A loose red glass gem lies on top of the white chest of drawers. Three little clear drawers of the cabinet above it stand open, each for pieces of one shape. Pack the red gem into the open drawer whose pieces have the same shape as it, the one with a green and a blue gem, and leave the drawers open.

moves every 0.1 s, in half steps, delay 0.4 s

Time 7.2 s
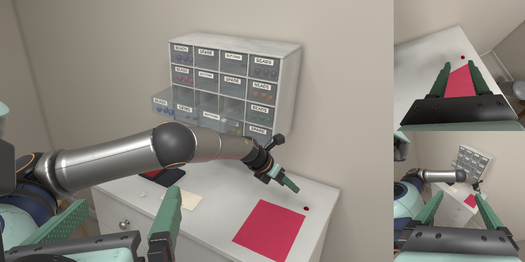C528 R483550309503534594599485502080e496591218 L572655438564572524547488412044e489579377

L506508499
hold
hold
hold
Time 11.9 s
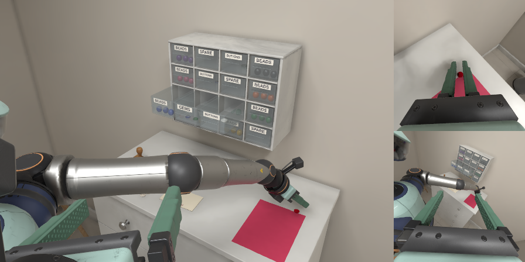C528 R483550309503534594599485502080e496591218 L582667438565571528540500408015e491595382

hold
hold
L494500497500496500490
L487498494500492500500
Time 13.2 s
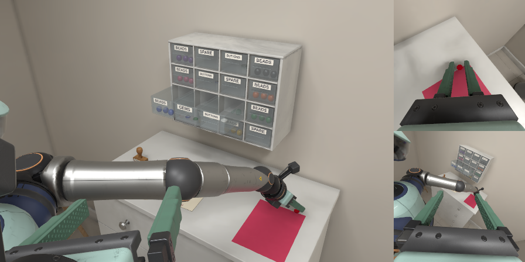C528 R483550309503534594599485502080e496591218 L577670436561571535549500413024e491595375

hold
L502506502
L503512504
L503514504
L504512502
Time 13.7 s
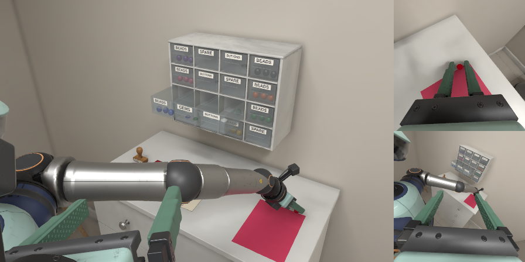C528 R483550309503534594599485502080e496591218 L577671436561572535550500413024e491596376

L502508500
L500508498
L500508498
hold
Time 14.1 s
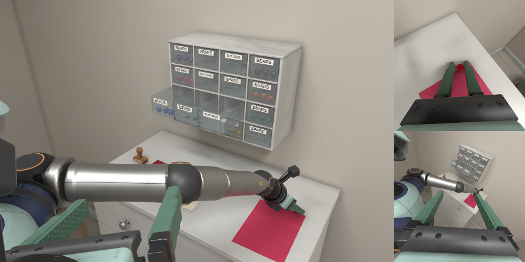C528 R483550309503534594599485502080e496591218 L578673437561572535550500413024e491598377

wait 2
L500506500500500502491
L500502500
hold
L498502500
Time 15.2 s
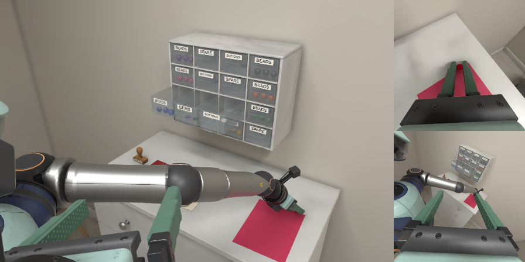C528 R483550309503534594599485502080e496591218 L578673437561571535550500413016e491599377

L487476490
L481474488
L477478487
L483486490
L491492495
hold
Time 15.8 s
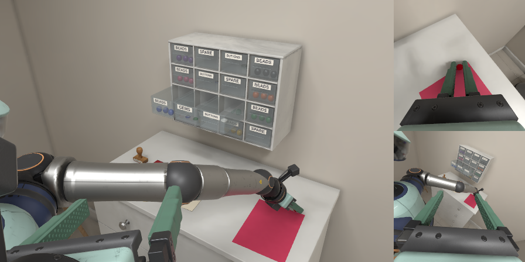C528 R483550309503534594599485502080e496591218 L576670436561571535550500413016e491593374

hold
hold
L496482503494498501500
L491462505488498503500
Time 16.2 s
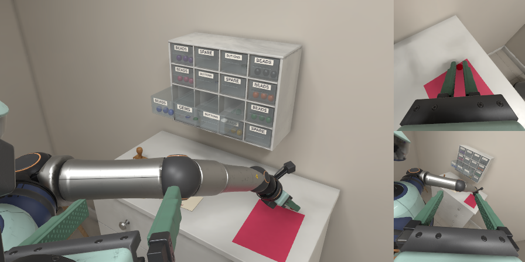C528 R483550309503534594599485502080e496591218 L573667434561571535550500413016e490590371

L487436507484498502500
L481418508480498502500
L477402509480498502500e484430512
L475394509482498502500e480428512
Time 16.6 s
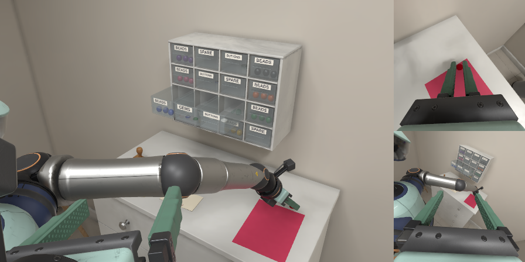C528 R483550309503534594599485502080e496591218 L573663434560573532551497414016e490587371

L471396509484496500500
L468396512488496497500
L464400514491498495500
L460398515493498495500
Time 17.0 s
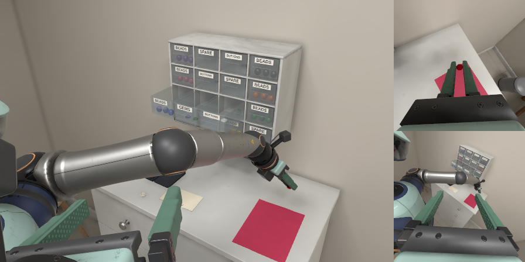C528 R483550309503534594599485502080e496591218 L568643436559578522552485416016e487573373

L454402517497496496500
L447404520499496494500
L441408523501496494500
L436416529500494496500
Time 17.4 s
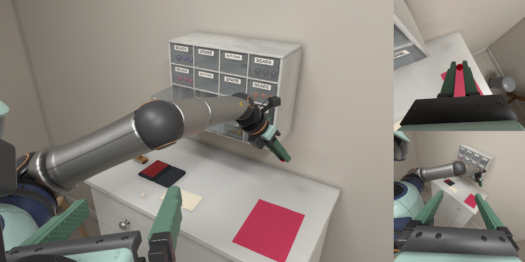C528 R483550309503534594599485502080e496591218 L560620439561577518553477419016e481560373

L428422532502492496500e460454495
L419430535504492497500
L413442536506490501500
L407452539506488503500
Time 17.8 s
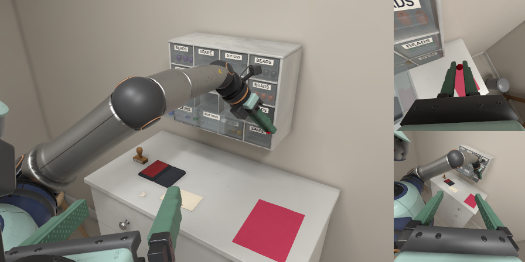C528 R483550309503534594599485502080e496591218 L548600444563575520555475421016e474549371

L402464541505486507500
L396472542505484511500
L396484540505482513500
L399494538506482515500
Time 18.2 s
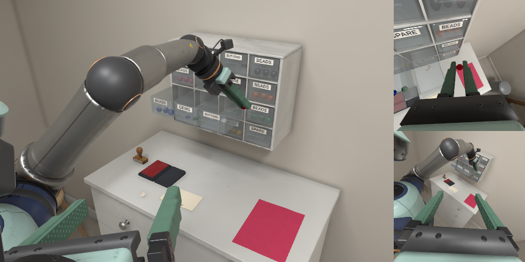C528 R483550309503534594599485502080e496591218 L530587452562573528561477424016e466541370

L407502533506480519500e492494497
L416504528504480519500e498498498
L433506522504484515500
L450508516504486515500
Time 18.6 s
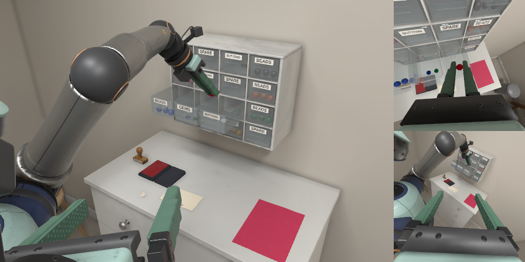C528 R483550309503534594599485502080e496591218 L507583461552577538571486431016e462538369

L467506510503490510500
L477504507501492506500
L487500505502496504500
hold
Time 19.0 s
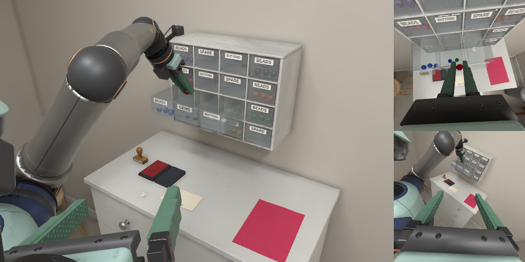C528 R483550309503534594599485502080e496591217 L492584467537580546581497441016e462538368

L502500500
hold
hold
hold
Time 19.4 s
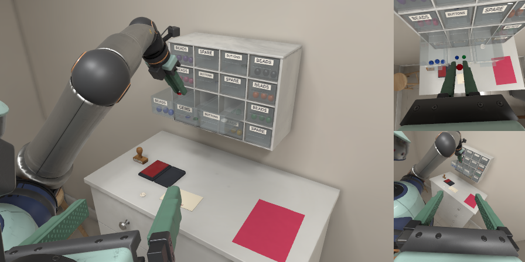C528 R483550309503534594599485502080e496591217 L489584468533581548583500444016e463539368

L509502511
L519506524
L529516540
L536526553
L539540557
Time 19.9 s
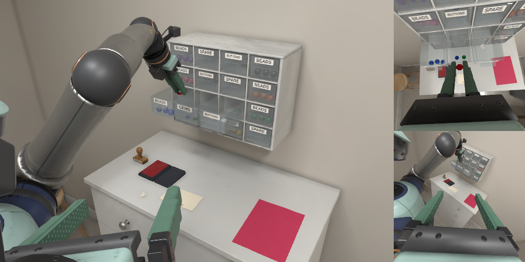C528 R483550309503534594599485502080e496591217 L490584468533581548583500444016e464539369

L540552555
L533562544
L522566533
L512558518
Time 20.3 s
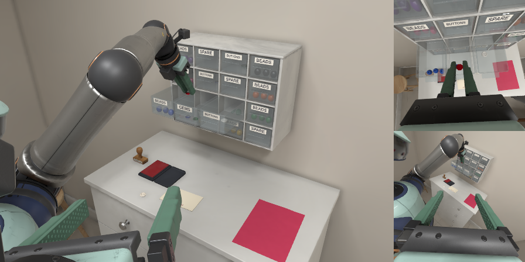C528 R483550309503534594599485502080e496591217 L497590478532582548583500444016e468542379

L507546509
L502532504
L500524502
L500514500
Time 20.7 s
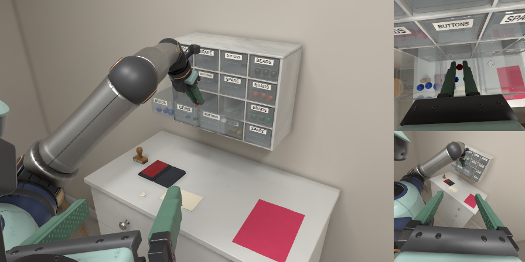C528 R483550309503534594599485502080e496591217 L502603486533581548583500444016e472548387

L500510498
L500508498
L500510498
hold
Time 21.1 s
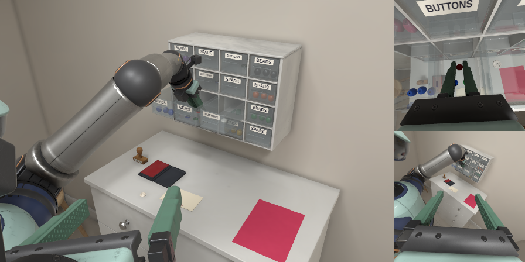C528 R483550309503534594599485502080e496591217 L503609487533581548583500444016e473549388

L502508500
hold
hold
L502504500498500500511
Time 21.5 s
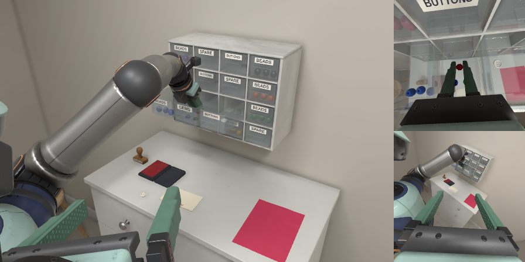C528 R483550309503534594599485502080e496591217 L502609486533581549583500444016e473549388

L502502500
hold
L504498498
L502488498e494492501
L498476500
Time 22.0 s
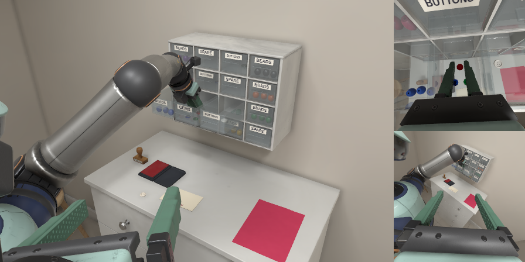C528 R483550309503534594599485502080e496591217 L502609487533581549583500444027e473549388

L495462495
L493452491
L488442482
L481436474
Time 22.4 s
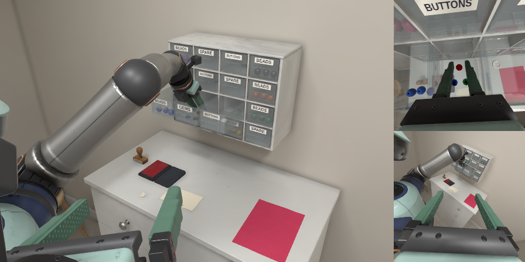C528 R483550309503534594599485502080e496591217 L503607486533581548583500444027e472548388

L471434458
L462436445
L457444438
L457456438
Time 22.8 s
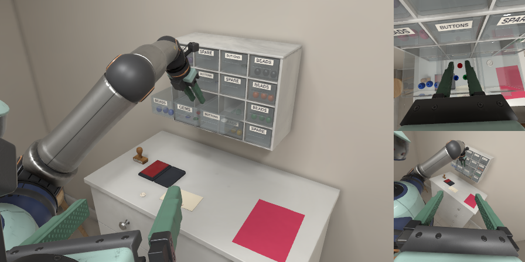C528 R483550309503534594599485502080e496591217 L500595483533581548583500444027e469544383

L462468447
L467478456e477490457
L476486467e478490469
L485492478e480490480
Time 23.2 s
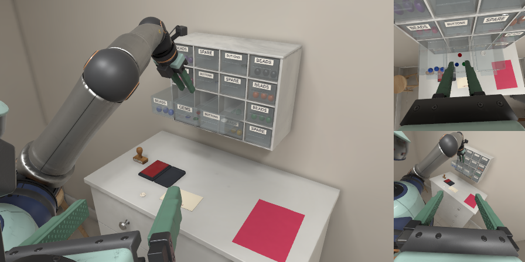C528 R483550309503534594599485502080e496591217 L491583470533581549583500444027e464540371

L493496489
hold
hold
hold
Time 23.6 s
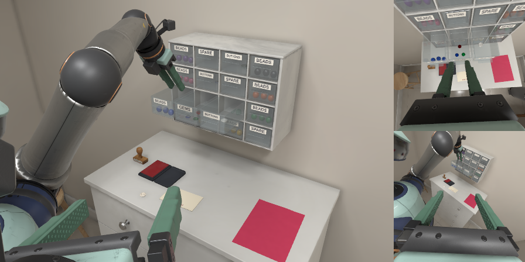C528 R483550309503534594599485502080e496591218 L486579463533581548583500444027e460537363

hold
hold
hold
hold
